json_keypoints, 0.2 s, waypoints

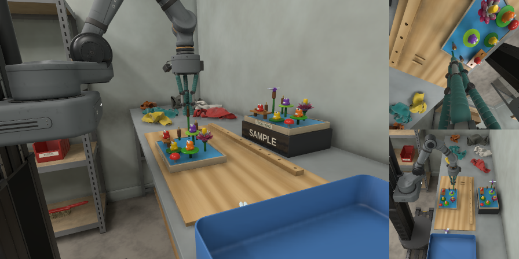R 446 166 133, -1 0 -100, -17 -99 0, 12. Base. Camera 220 -595 279, 30 92 -26, 95 -32 -5
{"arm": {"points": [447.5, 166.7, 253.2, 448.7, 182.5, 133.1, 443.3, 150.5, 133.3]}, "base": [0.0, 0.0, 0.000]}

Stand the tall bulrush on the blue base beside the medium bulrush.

{"arm": {"points": [447.5, 166.7, 248.2, 448.4, 180.5, 128.1, 443.6, 152.5, 128.3]}, "base": [0.0, 0.1, 0.000]}
